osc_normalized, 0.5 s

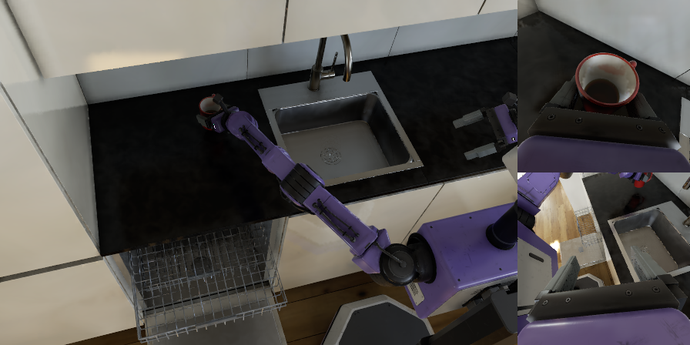R 337 -64 1240, 18 79 -59, 98 -19 5, 94. L 779 554 1006, 78 34 -52, 39 -92 -1, 78. Camera -238 711 2191, 52 -18 -83, -26 -97 4

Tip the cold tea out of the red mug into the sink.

[0.000, 0.000, 0.000, 0.000, 0.000, 0.000, -1.00, -0.269, -0.571, 0.004, 0.145, 0.073, -0.159, -0.45]
